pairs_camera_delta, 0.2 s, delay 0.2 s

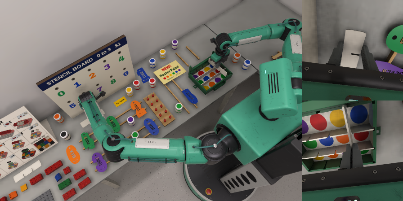R 422 -221 1356, 12 51 85, 82 -54 21, 2. L -331 84 1335, 6 44 89, 60 70 -39, 39. Base. Camera 1221, -7 -44 -89

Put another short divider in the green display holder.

R: position x=+4 y=+16 z=+26 rotation rx=+3.6 ry=-2.5 rz=+0.9 grip=-2 | L: position x=-1 y=+0 z=+1 grip=-10 | base forward=+0 left=+0 turn_left=+0.0
